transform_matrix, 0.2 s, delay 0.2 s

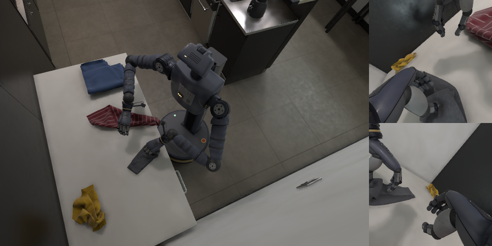R 486 -157 874, 40 31 -86, 69 52 51, 30, tips 15 24 124, 21 69 125, 4 69 125, -13 70 122, -28 72 109. L 448 21 817, 18 -8 -98, -89 41 -20, 37, tips 15 -20 124, 21 -73 125, 4 -72 125, -12 -73 122, -27 -75 109. Base. Camera 740 382 2252, -38 -20 -90, -67 74 11
right matrix: -0.605 0.687 0.402 0.486 0.796 0.522 0.306 -0.157 0.000 0.506 -0.863 0.874; gripper: 0.030; thumb: 0.015 0.024 0.124; index: 0.021 0.069 0.125; middle: 0.004 0.069 0.125; ring: -0.013 0.070 0.122; little: -0.028 0.072 0.109
left matrix: -0.418 -0.891 0.180 0.448 -0.909 0.409 -0.085 0.021 0.002 -0.199 -0.980 0.817; gripper: 0.037; thumb: 0.015 -0.020 0.124; index: 0.021 -0.073 0.125; middle: 0.004 -0.072 0.125; ring: -0.012 -0.073 0.122; little: -0.027 -0.075 0.109
base: 0.000 0.000 0.000

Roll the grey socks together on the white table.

right matrix: -0.605 0.687 0.402 0.486 0.796 0.522 0.306 -0.157 0.000 0.505 -0.863 0.874; thumb: 0.015 0.025 0.124
left matrix: -0.417 -0.864 0.283 0.444 -0.909 0.397 -0.129 0.022 -0.001 -0.311 -0.950 0.825; gripper: 0.040; thumb: 0.015 -0.018 0.124; middle: 0.004 -0.074 0.125; ring: -0.012 -0.074 0.122; little: -0.027 -0.076 0.109
base: 0.000 0.000 -0.001
